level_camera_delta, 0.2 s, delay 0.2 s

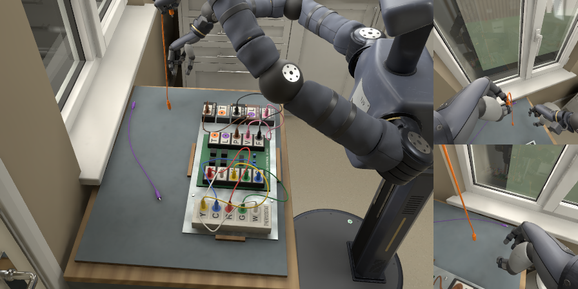R -119 826 1167, -1 90 -44, -100 3 9, 18, tips 15 24 124, 15 71 126, 7 43 74, -10 40 66, -22 39 60. L -118 519 1032, 4 86 51, 100 0 -9, 0, tips 15 -40 124, 15 -61 127, 7 -45 63, -10 -43 56, -22 -42 51. Base. Camera 977, 0 71 70, 100 -1 0

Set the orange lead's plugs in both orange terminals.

R469529455490501496501t499500500i500500500r500500500l500500499 L500500500t502487495i503514496m500500501r500500500l500500500 B500500500
